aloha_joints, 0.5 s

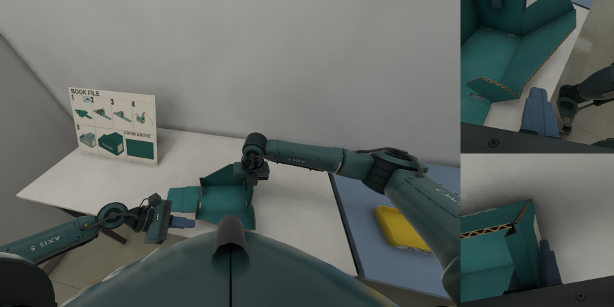R joints 66 26 -86 99 -113 87 70, 423 -67 78, 1 0 -100, 4 -100 0, 9. L joints 5 66 -46 122 -78 34 -71, 291 126 71, 10 -83 -54, -99 -11 -2, 0. Torso joints 448. Base. Head 0 46. Camera 110 0 578, 70 0 -72, 0 -100 0
[0.079, 1.147, -0.795, 2.123, -1.361, 0.598, -1.245, 0.00, 1.154, 0.456, -1.494, 1.727, -1.968, 1.514, 1.225, 0.08, 0.448, 0.000, 0.000, 0.000, 0.002, 0.798]

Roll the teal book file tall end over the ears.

[0.101, 0.862, -0.962, 2.141, -1.945, 0.570, -0.806, 0.00, 1.154, 0.457, -1.493, 1.727, -1.967, 1.513, 1.224, 0.08, 0.448, 0.000, 0.000, 0.000, 0.002, 0.798]
